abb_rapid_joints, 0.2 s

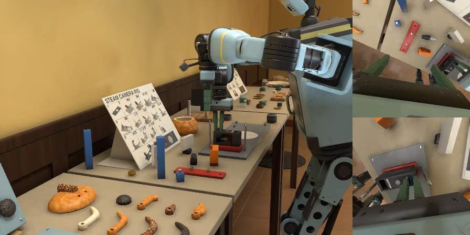R joints 100 6 -100 94 87 -80 13, 392 45 956, 0 0 -100, 97 -26 0, 13. L joints 119 60 -99 112 100 -92 51, 420 306 1103, 0 0 -100, 0 -100 0, 110. Torso joints 499. Base. Camera 336 1707 1376, 14 -97 -22, -99 -14 -2
T_ROB_R: MoveAbsJ [99.7,5.8,-100.3,93.6,86.9,-79.6,13.4], vmax, fine, tool0;
T_ROB_R: g_MoveTo 12.9;
T_ROB_L: MoveAbsJ [119.3,60.2,-98.9,111.6,100.3,-92.4,51.0], vmax, fine, tool0;
T_ROB_L: g_MoveTo 110.0;
Set_torso [498.5];
Set_base [0.0,0.0,0.0];

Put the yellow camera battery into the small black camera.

T_ROB_R: MoveAbsJ [99.9,5.8,-100.1,93.8,87.1,-79.8,13.4], vmax, fine, tool0;
Set_base [0.1,0.0,0.0];
